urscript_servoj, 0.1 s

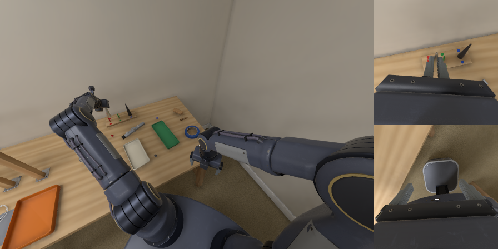R joints -55 33 -8 111 -11 51 56, 305 49 192, 0 0 -100, 0 -100 0, 110. L joints 63 43 10 49 -3 29 -30, 460 824 198, 52 48 -71, 58 -80 -12, 9. Torso joints 542. Base. Camera 45 33 755, 63 26 -74, 38 -93 0
servoj([-0.9629, 0.5844, -0.1462, 1.9356, -0.1951, 0.8971, 0.9729]) # right
rq_move(0) # right
servoj([1.0943, 0.7481, 0.1743, 0.8592, -0.0599, 0.5006, -0.5303]) # left
rq_move(235) # left
set_torso([0.542])
set_base([0.000, 0.000, 0.0000])

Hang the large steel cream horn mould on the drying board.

servoj([1.1542, 0.8636, 0.2412, 0.6909, 0.0103, 0.4914, -0.5479]) # left
rq_move(255) # left
